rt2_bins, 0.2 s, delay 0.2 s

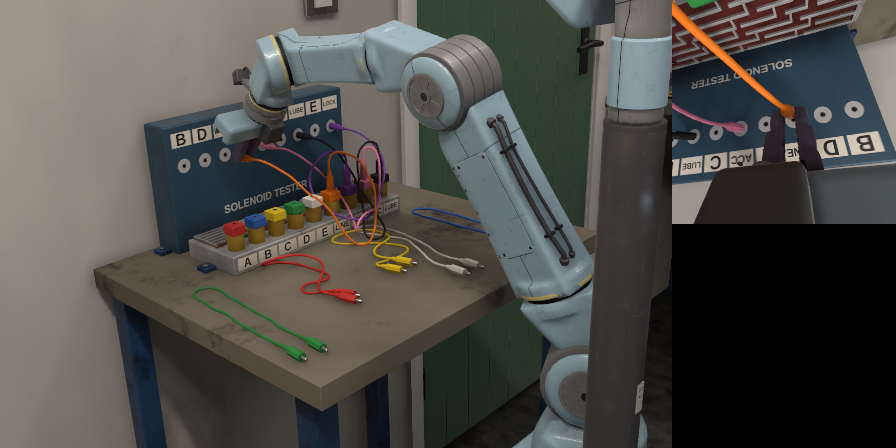R 676 51 162, 57 1 -82, -1 100 1, 11. Camera -374 836 504, 69 -64 -34, -70 -72 -5

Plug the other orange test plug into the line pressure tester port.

0 134 128 126 128 117 128 255
